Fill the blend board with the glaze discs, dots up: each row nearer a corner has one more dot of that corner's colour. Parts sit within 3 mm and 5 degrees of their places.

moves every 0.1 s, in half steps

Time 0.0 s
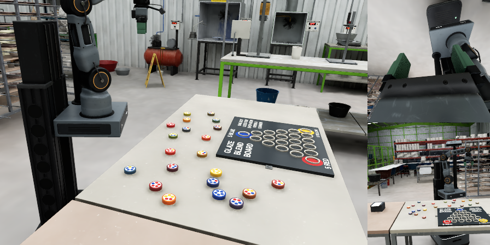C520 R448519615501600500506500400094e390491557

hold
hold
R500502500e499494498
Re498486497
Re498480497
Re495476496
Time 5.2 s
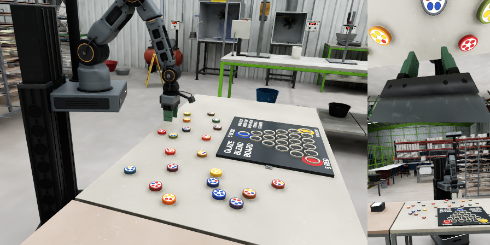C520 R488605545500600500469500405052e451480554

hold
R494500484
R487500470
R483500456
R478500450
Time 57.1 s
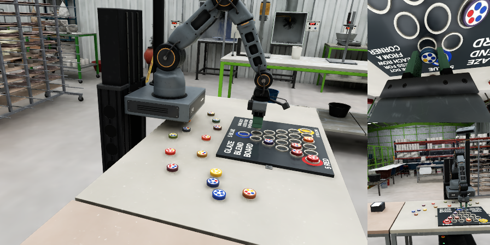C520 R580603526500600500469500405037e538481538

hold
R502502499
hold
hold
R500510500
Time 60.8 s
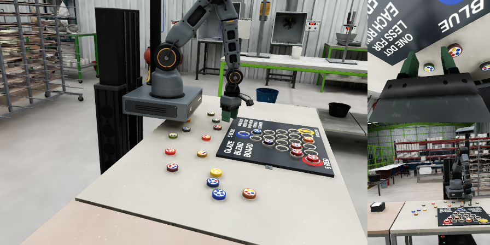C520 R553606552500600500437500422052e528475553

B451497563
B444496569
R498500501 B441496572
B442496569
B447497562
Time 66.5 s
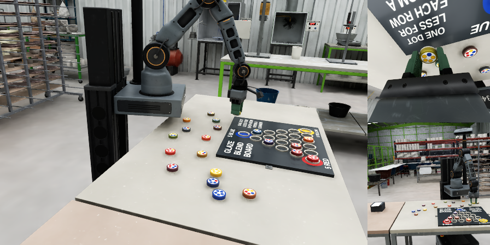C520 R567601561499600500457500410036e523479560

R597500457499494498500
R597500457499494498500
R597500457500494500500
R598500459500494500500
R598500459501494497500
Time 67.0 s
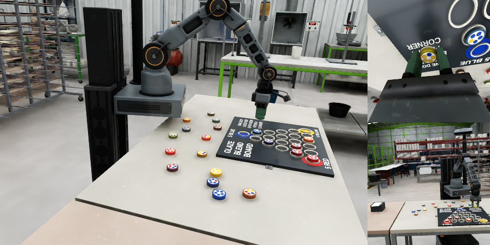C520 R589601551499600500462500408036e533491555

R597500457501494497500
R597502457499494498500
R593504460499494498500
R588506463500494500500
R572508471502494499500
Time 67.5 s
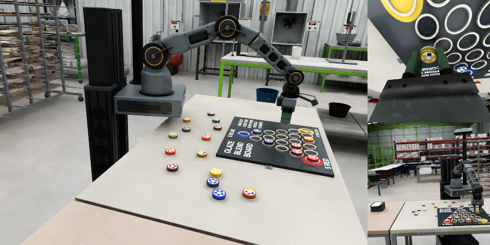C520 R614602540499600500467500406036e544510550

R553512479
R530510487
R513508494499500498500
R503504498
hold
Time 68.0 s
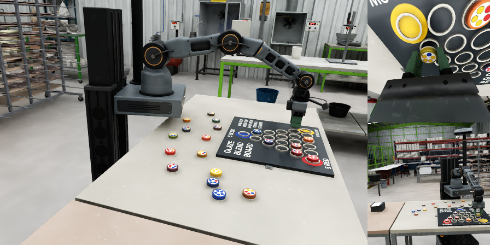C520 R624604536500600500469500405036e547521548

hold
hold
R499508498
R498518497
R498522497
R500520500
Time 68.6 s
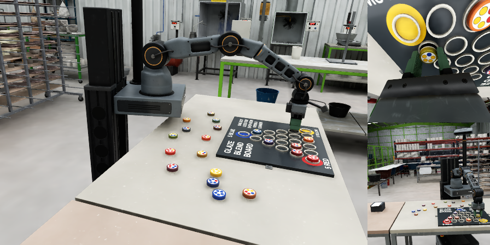C520 R623607535500600500469500405036e547523548

R500514500
R498510501500500500510
R500506500500500500507
hold
hold
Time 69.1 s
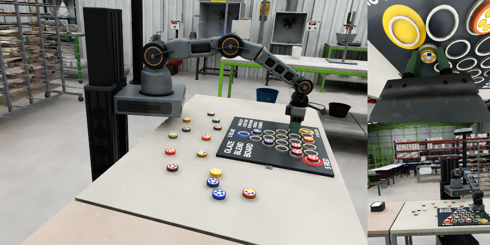C520 R623610535500600500469500405036e547525548

hold
hold
hold
hold
R497484502500500500509
R492468503
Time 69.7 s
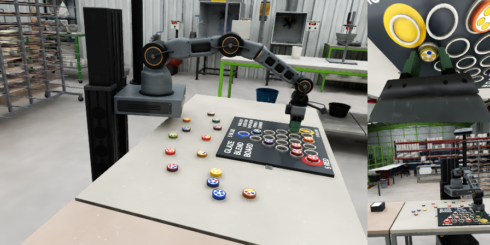C520 R623608535500600500469500405043e547524548

R475464509
R455474516
R430484525
R413492532
R403498535
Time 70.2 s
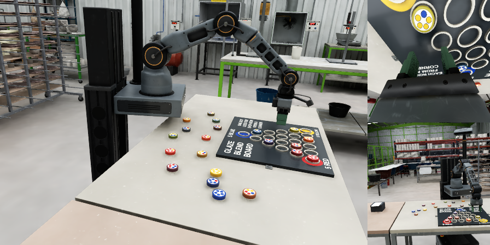C520 R607603541500600500469500405052e541504550

R401500535
R401500535
R399500536
R399500536
R401500535
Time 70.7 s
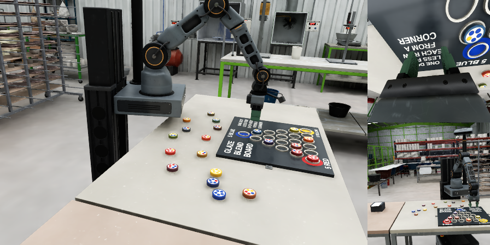C520 R581603551501600500469500405052e531488555

R402498537
R402498537
R402500537
R402502534
R404504533
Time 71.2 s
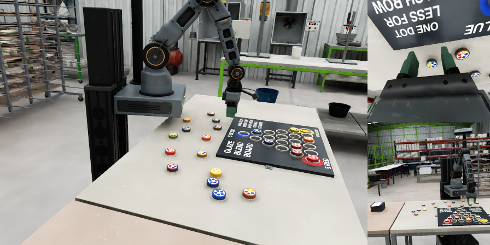C520 R556603560500600500469500405052e521477560

R410508531
R428512526
R450516519
R472516509
R488514503498500501500
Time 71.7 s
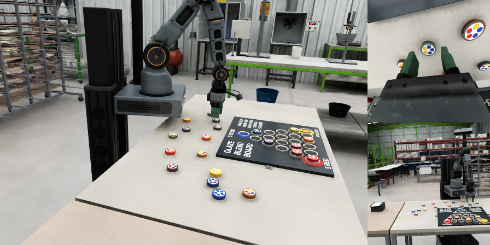C520 R542607565500600500469500405052e518475563

R497508502
hold
hold
hold
R504514499
R506528501500500500491
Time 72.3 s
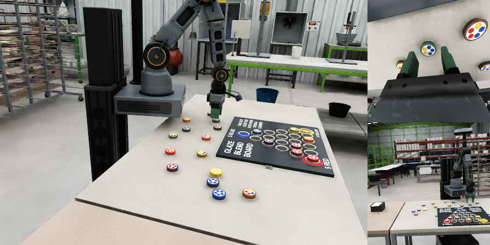C520 R542608565500600500469500405052e520477564

R503530501
R500522500
hold
R500504500
hold
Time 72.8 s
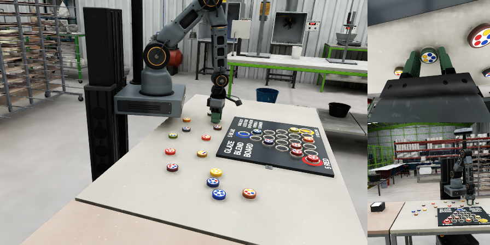C520 R542613565500600500469500405043e524481564

R500500500500500500483
hold
hold
hold
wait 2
R502484499
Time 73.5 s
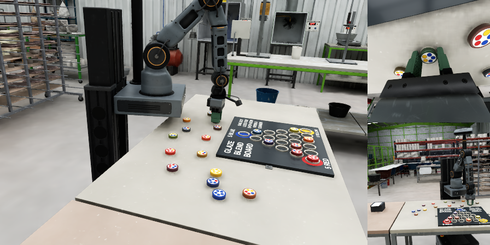C520 R542613565500600500469500405036e524481564

R507468496
R522458486
R538458475
R560462460
R574470448
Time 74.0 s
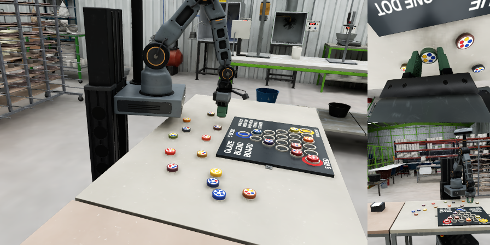C520 R550604560500600500469500405036e518475560

R582482443
R585492443500500500500
R585498443
R585500443
R585500441
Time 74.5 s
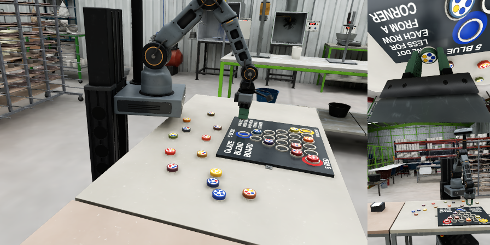C520 R572601545499600500469500405036e525481552

R584500442
R583504445
R577508449
R562510459
R545512470
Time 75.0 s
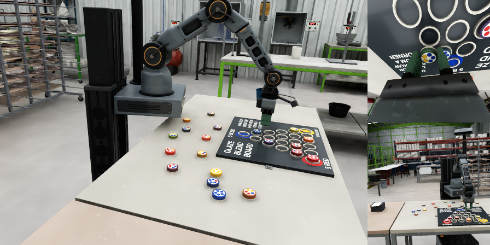C520 R592602531499600500469500405036e533493545

R525512483
R510508493
hold
R500500500502500499500
hold
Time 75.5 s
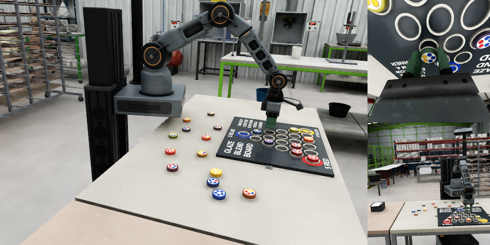C520 R595604529500600500469500405036e535496544

hold
R500510500
R500520500
R500526500
R498520501
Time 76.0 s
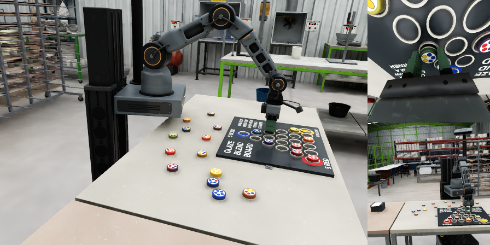C520 R595607529500600500469500405036e537498544

R498514501
R500510500500500500510
R500506500500500500507
R500502500
hold
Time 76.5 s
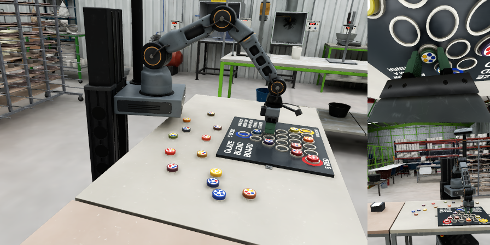C520 R595610529500600500469500405042e537500544

hold
hold
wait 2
R497484499500500500509
R491470501
R474464505
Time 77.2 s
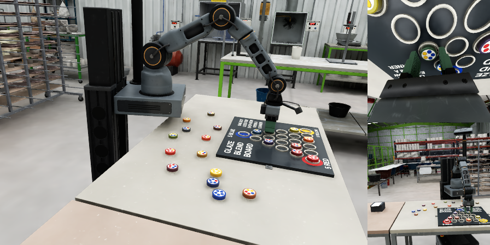C520 R594607529500600500469500405043e536497544

R455472511
R427482517
R406492522
R396498524
R395500522
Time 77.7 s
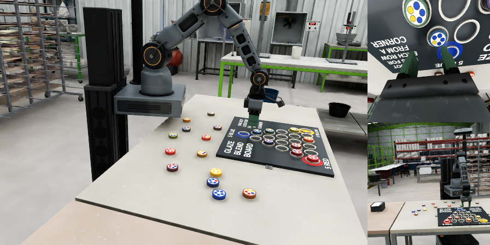C520 R575603534500600500469500405052e527485546

R397500523
R397500523
R400504523498500501500
R406508522
R423512518
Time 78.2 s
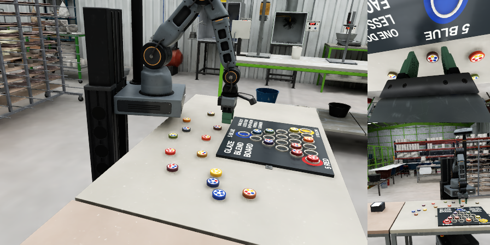C520 R548604540500600500469500405052e517476548

R446516512
R470516506
R488514503
hold
hold
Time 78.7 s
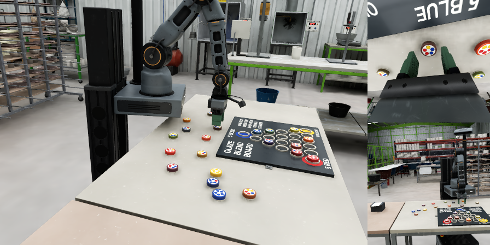C520 R541607542500600500469500405052e518476548

R500500500
hold
R500504500
R502516499
R503526498500500500491
R502528499
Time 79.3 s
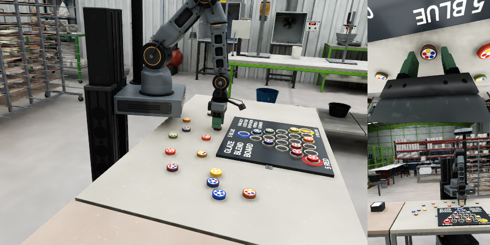C520 R541611541500600500469500405052e520479547

R500522500
hold
hold
R500500500
R500500500500500500483
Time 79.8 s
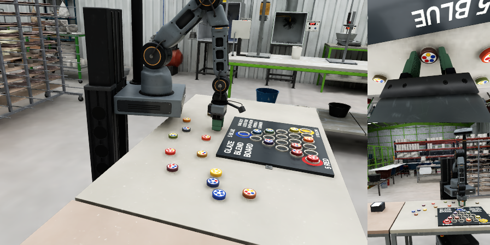C520 R541613541500600500469500405039e523481546

hold
hold
hold
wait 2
R502484499
R508468494
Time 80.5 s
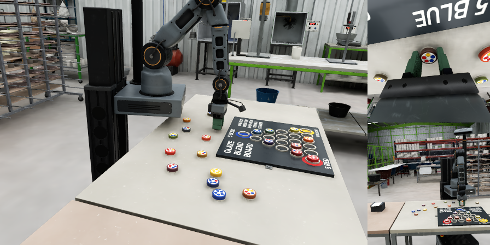C520 R541611541500600500469500405036e522480547

R523458484
R542458472
R566462458
R584470449
R594482442
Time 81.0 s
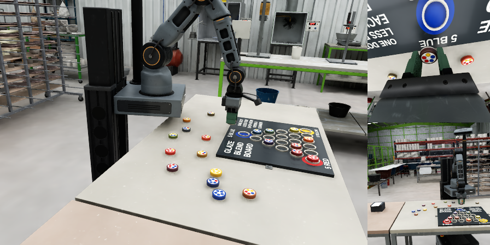C520 R556602532500600500469500405036e518477545

R594494440
R594498440
R595500441
R595500441
R595502441
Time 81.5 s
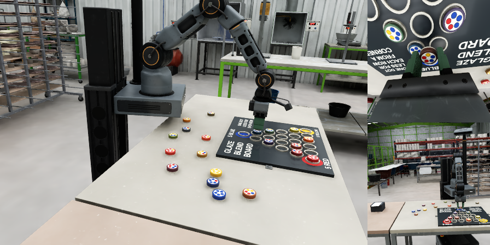C520 R581601516499600500469500405036e527488538

R592504443
R585506448
R569510456501500497500
R551512468
R528510481
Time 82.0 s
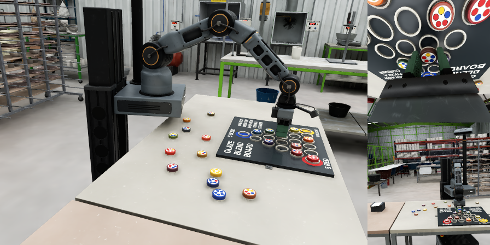C520 R598603505500600500469500405036e536504532

R512508492
hold
R500502500
hold
hold
R501510502
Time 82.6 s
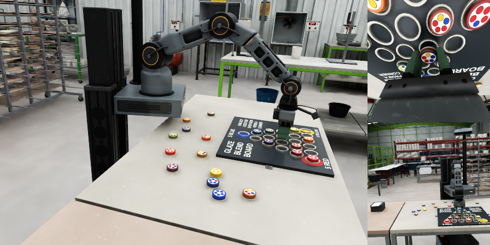C520 R600604504500600500469500405036e537506532

R501518502
R498522501
R500518500
R500516500
R500512500500500500510
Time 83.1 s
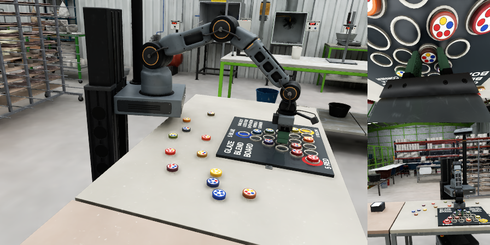C520 R600609504500600500469500405036e538509531

R500506500500500500507
hold
hold
hold
hold
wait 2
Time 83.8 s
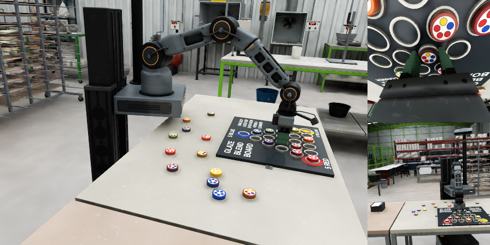C520 R600610504500600500469500405043e538509531

R497484499500500500509
R491470497
R472464490
R450472483
R422482473
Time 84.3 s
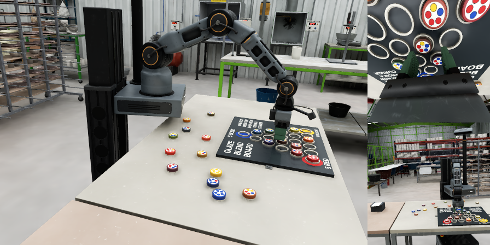C520 R596604503500600500469500405052e534502531

R400492466
R390498461
R390500461
R390500461
R390500461
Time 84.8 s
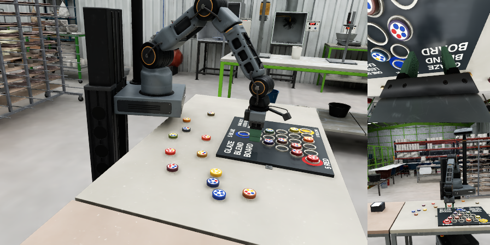C520 R567603493501600500469500405052e521490525

R390500461
R391500462
R391500462
R391500462
R394504463
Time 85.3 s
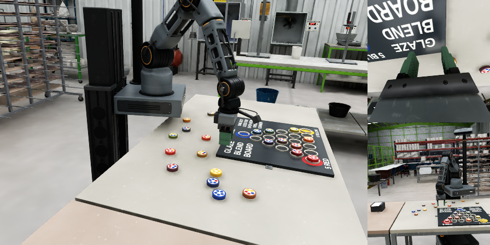C520 R538603483501600500469501405052e507483518

R400508466
R421514471
R442516478
R468516488
R487514494
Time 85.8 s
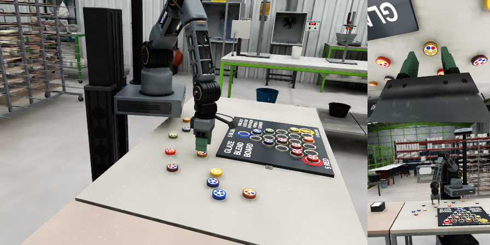C520 R519606476501600500469501405052e499483512

R497508499
hold
hold
R501514497
R502528496500500500491
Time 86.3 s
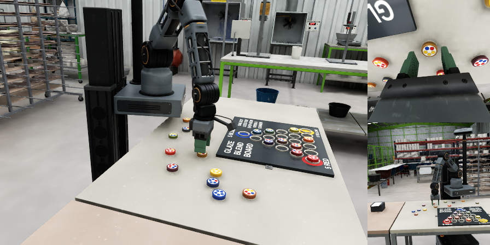C520 R519608476500600500469500405052e499484511

R501530497
R500522500
hold
R500504500
hold
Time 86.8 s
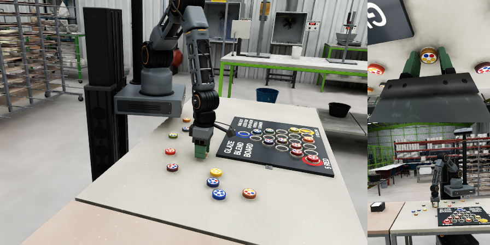C520 R519613475500600500469500405043e501488508

R500500500500500500483
hold
hold
hold
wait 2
R503484501
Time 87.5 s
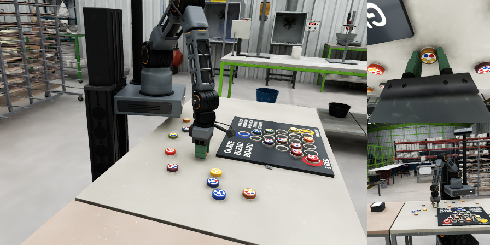C520 R519613475500600500469500405036e501488508

R508468504
R527458511
R548456521
R574462532
R594470543
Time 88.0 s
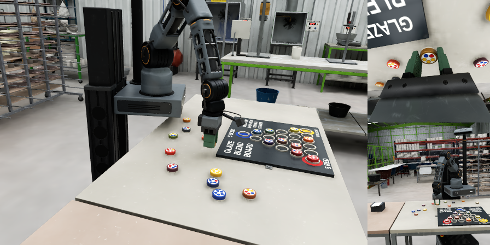C520 R529604480500600500469500405036e503482516

R604482548
R607492549500500500500
R604498548
R604500548
R605502550
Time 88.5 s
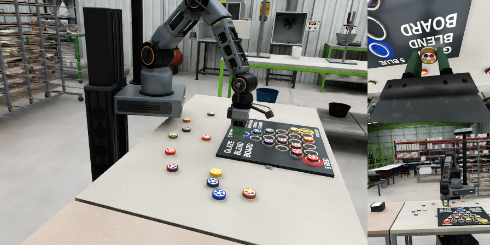C520 R556601492500600500469500405036e516484525

R607502549
R607502549
R607500549
R607500549
R607500549
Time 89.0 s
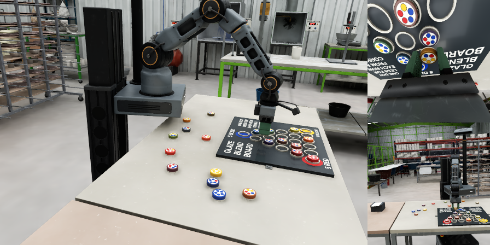C520 R584601505500600500469500405036e529493532

R607502549
R606502547
R602504545
R596506544
R577510536
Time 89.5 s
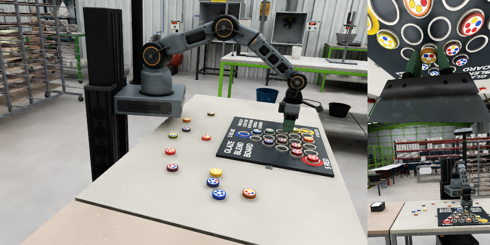C520 R611602518500600500469500405036e541510539

R557512524
R532512512
R512510504
hold
R500502500
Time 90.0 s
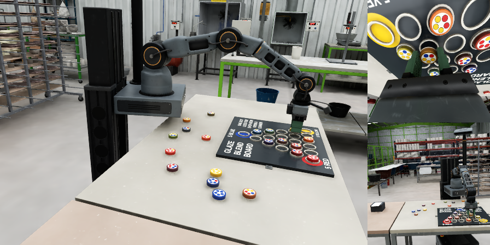C520 R619604521500600500469500405036e545519541

hold
hold
R499510498
R499518498
R499524498
R499520498
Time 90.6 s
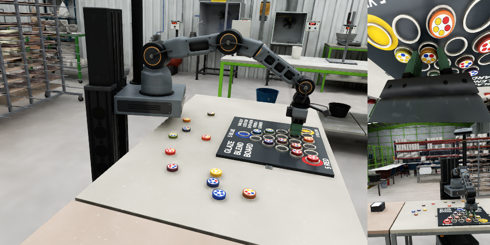C520 R619607521500600500469500405036e545521541

R500514500
R500510500500500500510
R500506500500500500507
hold
hold
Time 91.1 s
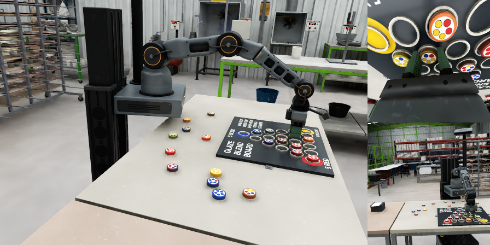C520 R619610521500600500469500405036e545523541

hold
hold
hold
hold
R497484502500500500509
R493468507
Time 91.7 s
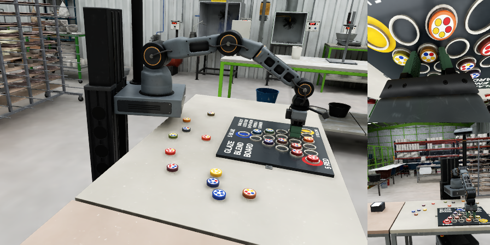C520 R618608521500600500469500405043e545522541

R479462519
R462470533
R440482550
R422492564
R413498572
